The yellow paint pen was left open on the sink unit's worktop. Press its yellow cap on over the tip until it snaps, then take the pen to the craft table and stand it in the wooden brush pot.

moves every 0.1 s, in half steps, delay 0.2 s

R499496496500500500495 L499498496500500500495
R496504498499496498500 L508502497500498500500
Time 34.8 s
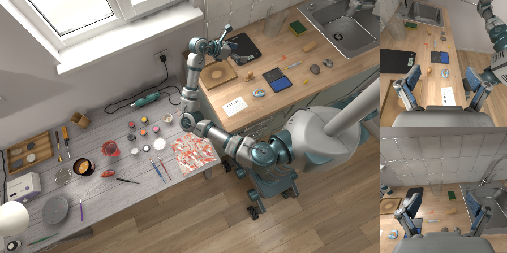C567 R658657448465534587593500537096e734693388 L543690417586547519532477408096e483716347

R491518501497490495490 L522510497501496502493
R485534506493482493500 L538522496501494504500
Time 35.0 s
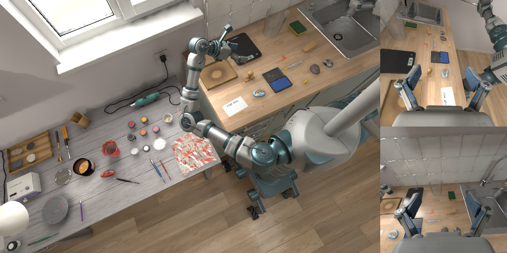C567 R658657448465534587593500537093e734693388 L543690417586547519533477408091e483716347

R480544509489476491496 L552528494502492506495
R478552510487472487500 L562534495502490506500
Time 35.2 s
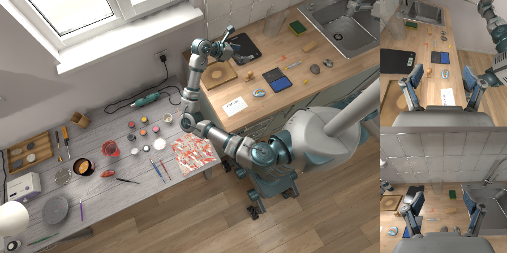C567 R657660449461537585591498542086e733695389 L546692417585548520535477409087e483717347

R476556511488470486496 L564536495502490506496
R475556510488470486500 L566538494502490506500
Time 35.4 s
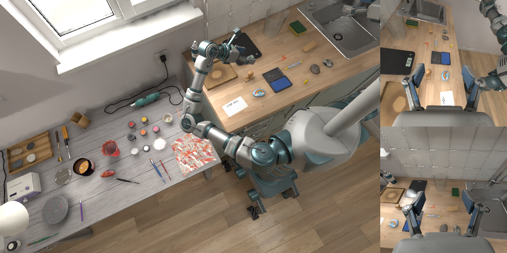C567 R654666450455542578586497551082e732699392 L553696417583550523538479410082e483719346

R475558510487470487495 L566538494502488506496
R475558510485470486500 L566538494502488506500
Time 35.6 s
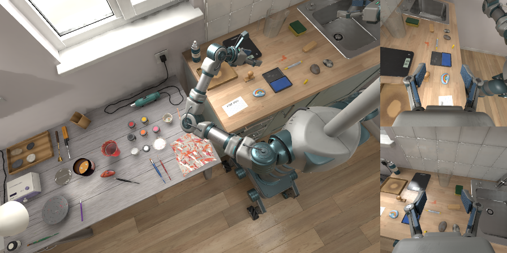C567 R652673452448548571579495561077e731704395 L560701416581552527542480411078e484720347

R475558510485468486495 L566536494502488506496
R477556508487468487500 L566536494502490506500
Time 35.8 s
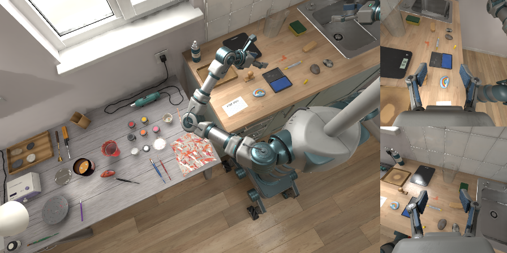C567 R649680454443554562571495570072e730707396 L567705416578554531547482413073e485722347

R477556508487470487496 L566538494502490506496
R477558506487470487500e517406462 L569538494502488506500
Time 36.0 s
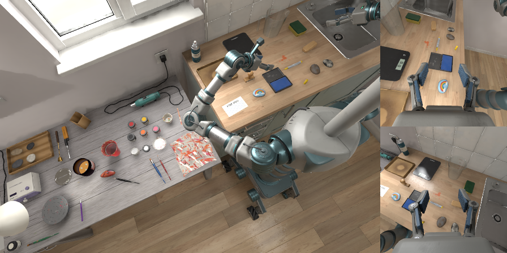C567 R646687455439561551562496579067e730707396 L575710416576556534551483415069e486723349

R479556502487470487495e506392467 L568536493502488506495
R480558499490468490500 L565536492503490508500
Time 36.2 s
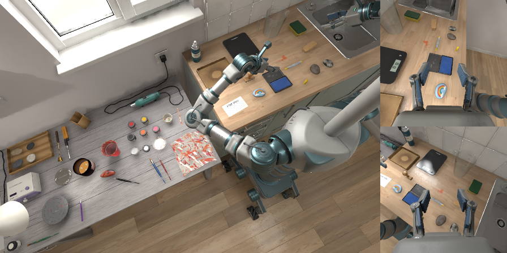C567 R643696457437568538549498587062e732696391 L585716416572558538555485418065e490724353

R478560500496466493496 L564538495503490508496
R481562496498464497500 L567538496502488506500
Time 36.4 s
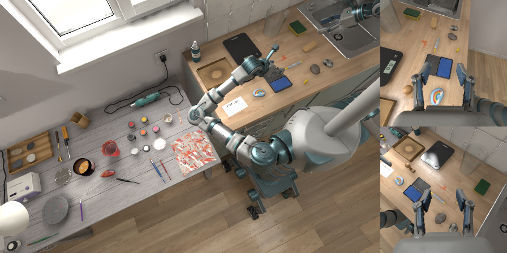C567 R641702457436572527538499592057e731687390 L592720415569560541559488420059e493724357

R483562492499464498495 L569538494502488506496
R485564488500464500500 L566538494502488506500
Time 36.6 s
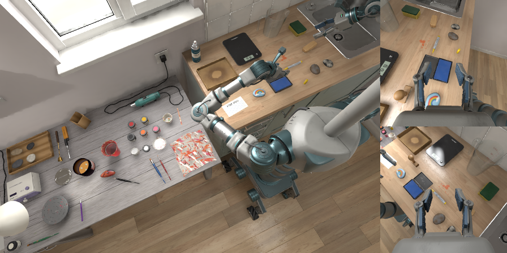C567 R639708457435573520529500596053e731686391 L598724415566561544562489422055e496725359

R485564486500464500496 L566536494502488506496
R484564484500464500500 L566536494502488506500
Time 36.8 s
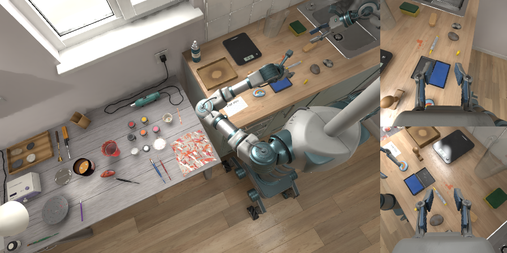C567 R637717456433573508512500599048e729686394 L607729415562562548566492425051e504727365

R485564486502464499495 L566538494502490506496
R487566485502464499500 L566538494502490506500
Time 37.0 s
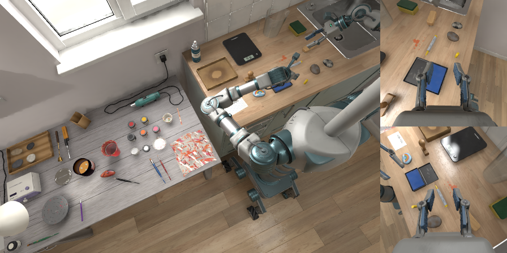C567 R636723455432574500501500600043e728685395 L613733415559563550569493428047e507727367

R487564485500464500500 L565536492501488509500
R487560485500468500500 L560534493500490507500
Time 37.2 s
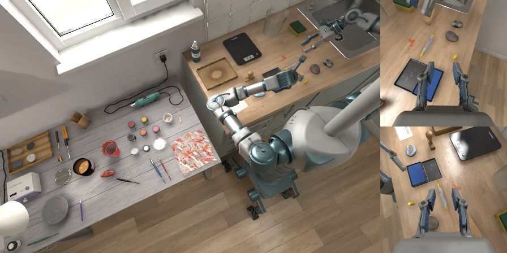C567 R635731454433574491487500599038e725684398 L620737414556564552572495430042e515729371

R488550486500472500500 L552530494501492504500
R490538490502478499500 L540522495502492503500
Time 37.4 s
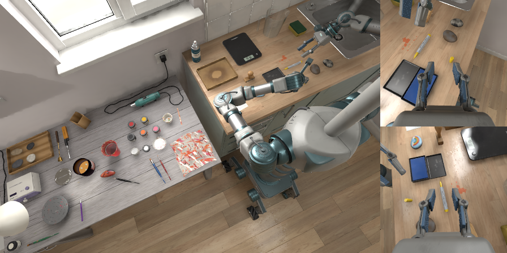C567 R634739453435574482474501597038e722682402 L628742414551566555575497433042e523730374

R493526493503484501500 L530514494502494503500
R496514493501490502500 L515506494
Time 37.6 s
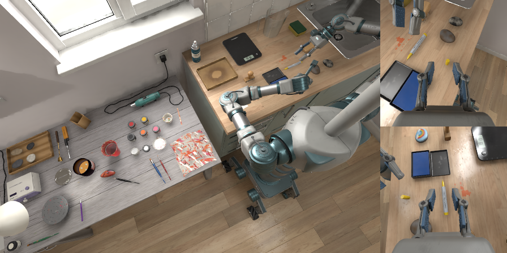C567 R632744452437574475464501593038e718682406 L633745414549567557577499436042e530732376

R498504494 L504500495
hold
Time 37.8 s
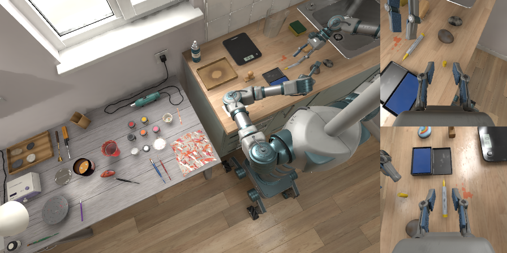C567 R632747451439574473459500591038e716681408 L636747414547567558578500437042e534732377

hold
hold
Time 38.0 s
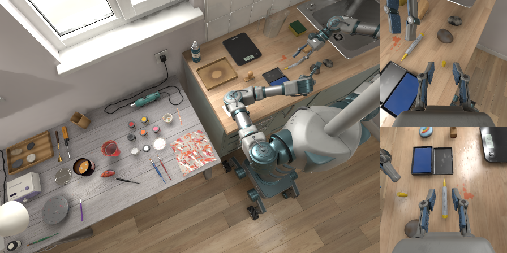C567 R632748451439574472458500591038e715682409 L636747414546567558578500437042e535733377

L501498497
R499494496 L499496496
R501492494
hold
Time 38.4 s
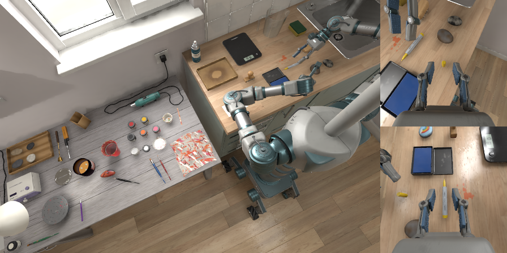C567 R632748451439574472458500591038e716682409 L636747414547567558578500437042e535733377

R499496496
hold
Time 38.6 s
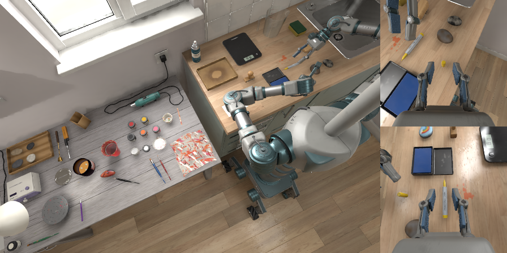C567 R632747451439574472459500591038e716682409 L636747413547567558578500437042e535733377

hold
R495506496 L503506501
R492518496501502497500 L506518506
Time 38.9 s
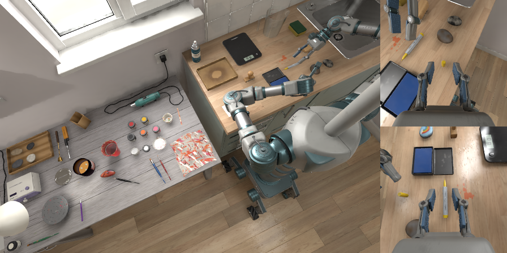C567 R632747451439574472459500591038e716682409 L636747413547567558578500437042e535733377

R488528496 L510528510
R487534495 L512532514
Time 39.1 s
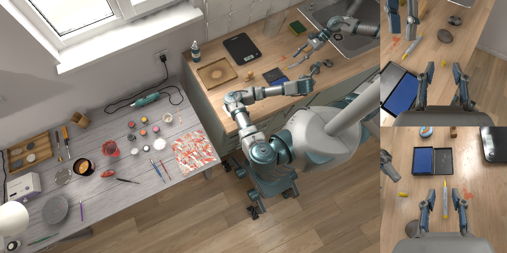C567 R632748451439574472458500591038e716682409 L637747414547567558578500437042e535733377

R489534495 L513532513
R492530496 L512528511
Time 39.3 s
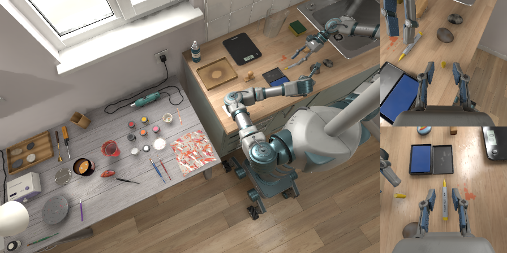C567 R630751451439575473459500591038e714682410 L638751415547567558578500437042e536735377

R497520495 L510520510
R499514496 L507512507
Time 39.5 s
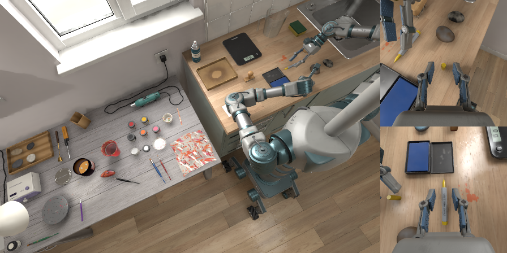C567 R629756450439575472459501591038e713683412 L640755417547567558578500437042e537736376

R501506497 L503504501
hold
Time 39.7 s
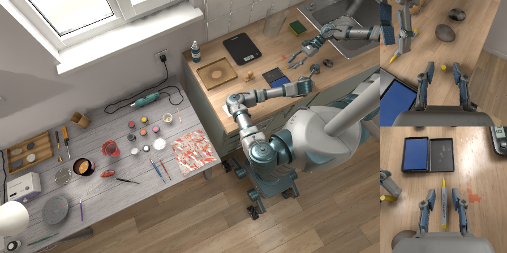C567 R629759450439575473459500591038e712683413 L641758419547567558578500437042e538738376

hold
hold
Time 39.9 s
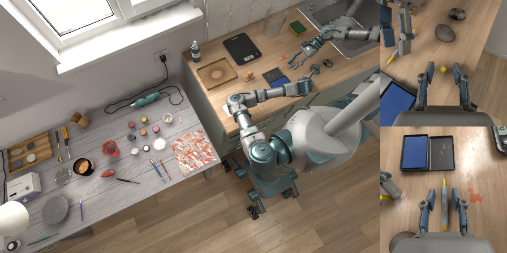C567 R629760450439575473459500591038e712684413 L641758419547567558578500437042e539738376

hold
hold
R498500497
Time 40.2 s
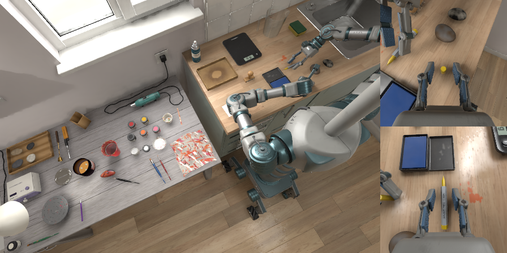C567 R629760450439575473459500591038e712684413 L641758419547567558578500437042e539738376

R498502497
R499504498
R501504497
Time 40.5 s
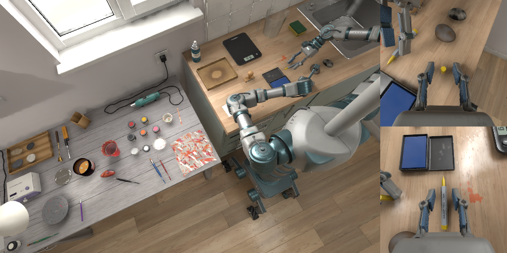C567 R629760450439575473459500591038e712684413 L641758419547567558578500437042e538738376

R499504496
R499496496
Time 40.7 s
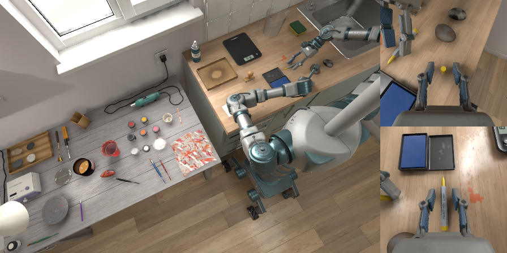C567 R629761450439575473459500591038e712684413 L641758419547567558578500437042e538738376

hold
hold
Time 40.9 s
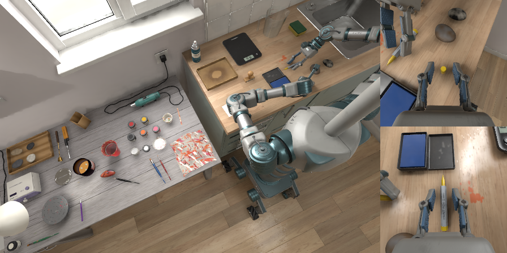C567 R629761450439575473459500591038e712684413 L641758419547567558578500437042e538738376

hold
hold
hold
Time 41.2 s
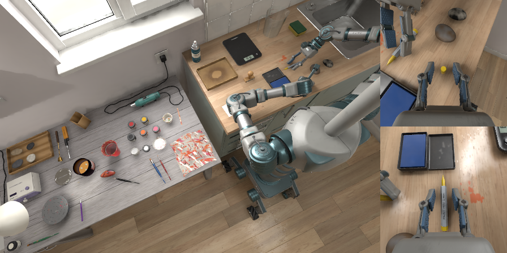C567 R629761450439575473459500591038e712684413 L641758419547567558578500437042e538738376

R499496498500500500462 L499496498500500500460
R499494498 L499496498500500500460
R499494496 L499498496500500500460
R499494496 L499498496
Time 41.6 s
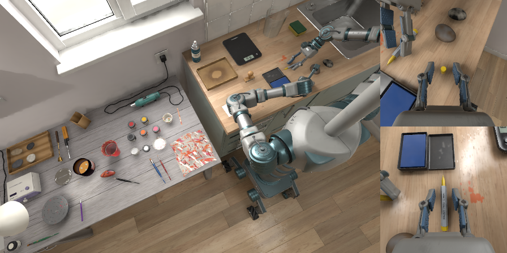C567 R629761450439575473459500591038e712684413 L641758419547567558578500437041e538738376

hold
hold
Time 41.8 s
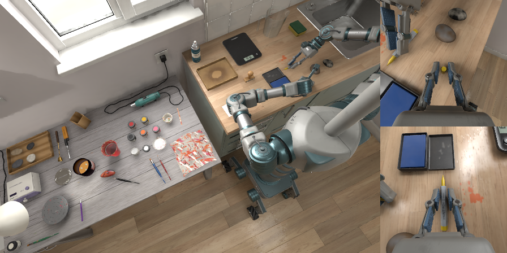C567 R629761450439575473459500591014e712684413 L641758419547567558578500437011e539738376

hold
hold
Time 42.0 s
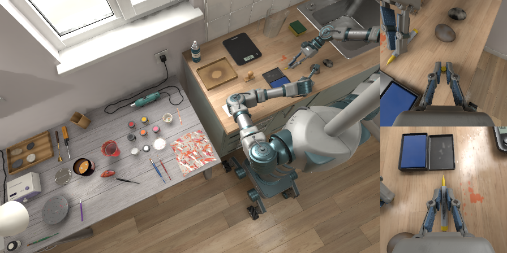C567 R629761450439575473459500591014e712684413 L641758419547567558578500437011e539738376

hold
R501484497497500507500 L495478496506504494500
R503470498495500513500 L492458496509508489500
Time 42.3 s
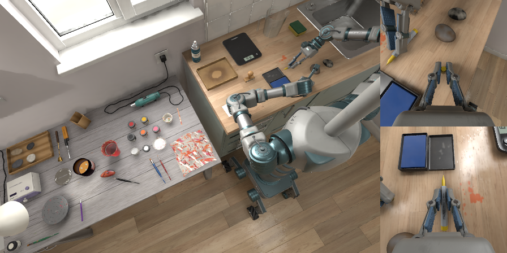C567 R629761450439575473459500591014e712684413 L641758419547567558578500437011e539738376

R505460497491500518500 L487442495513512484500
R507452496490498524500 L479432495517514479500
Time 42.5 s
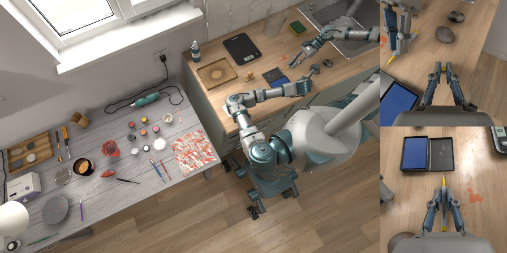C567 R629759450437572472459500591014e712685413 L641756419550564558576499436011e537738375

R509450492487498528500 L470428499520514477500
R512452485486498529500 L462430504521516474500
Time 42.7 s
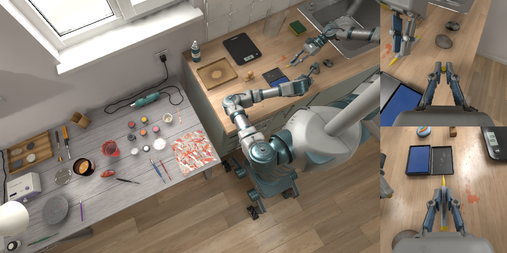C567 R630755450431566469459500591014e715686411 L639749418556558559573498432011e533738375

R515456475486498529500 L454436507521518474500e428498472
R516460470486498529500 L446440510521518474500e425492468
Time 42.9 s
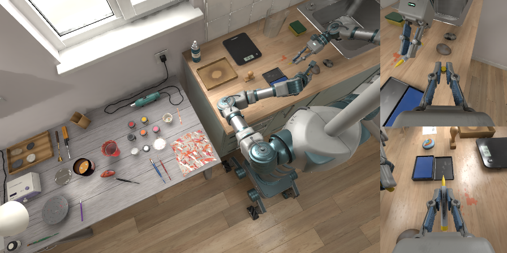C567 R631748449424554465459500591014e719691408 L635740419567545559568496427011e523738371

R517464462486498529500 L441444513519518475500
R517466457486498529500 L439446517519518475500
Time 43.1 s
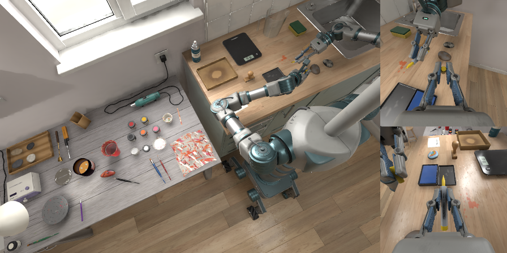C567 R633745447419546463458500591014e721693407 L630735420573536558564496423011e519738369

R513464462486498529500 L445446518521516474500
R506462469487498528500 L454446517521516474500
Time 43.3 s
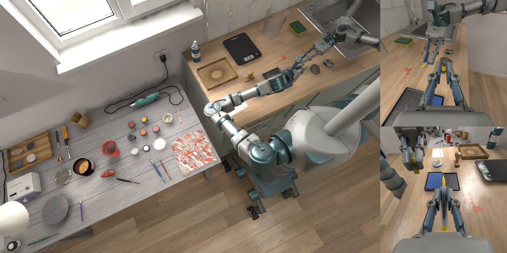C567 R635742443415535461458501591014e724697403 L624729422579525555558496419011e510737365

R499462477488498525500 L472452516519514478500
R496464483490498521500 L490458514517512482500
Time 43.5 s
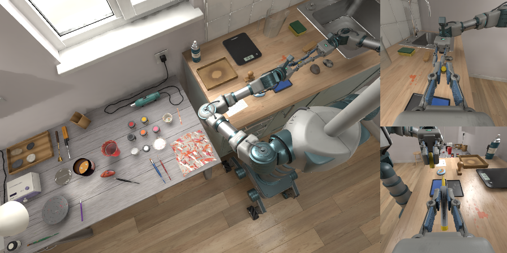C567 R636738439412524459458501591014e727700400 L618723424584513552553497415011e503734362

R495468489492498517500 L505466511512510485500
R496476493493498512500 L513476508508506490500
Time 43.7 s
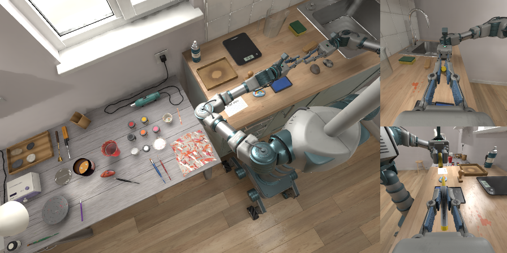C567 R635734437411514457457500590014e728702398 L616718426588503548548499412011e500730360

R497486495 L511486502
L503494498502500499500
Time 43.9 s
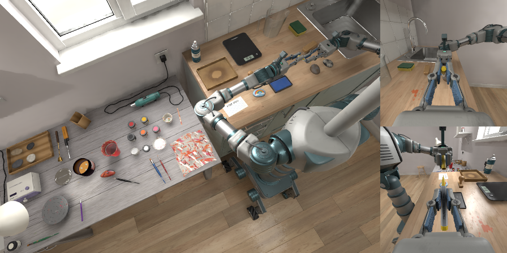C567 R635731437410507456456500590014e728702399 L617715428589496545545500410011e500725363

hold
L498498494
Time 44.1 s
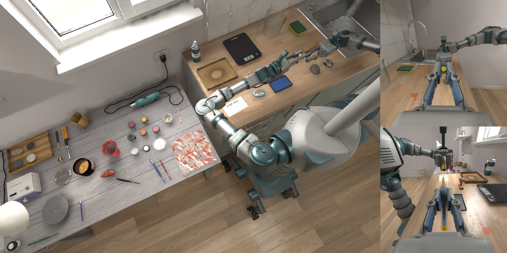C567 R635731437410506456456501590014e728701399 L618714428589495544545500410011e500725363

hold
hold
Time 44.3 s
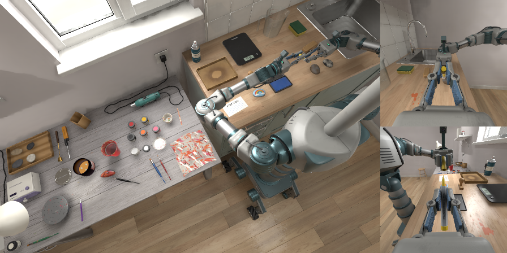C567 R635730437410506456456501590014e728701399 L618714428589495545545500410011e500725363

hold
R497496495
hold
